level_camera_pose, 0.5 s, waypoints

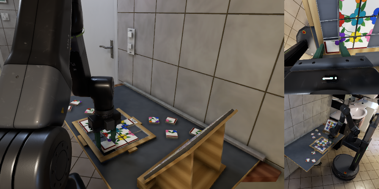R -121 444 557, 0 100 0, 79 0 61, 51. Base. Camera 500, 2 40 92, 100 -4 0
R470611389500600500579500561051 B500500500

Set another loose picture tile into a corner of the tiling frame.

R469614389500600500579500561046
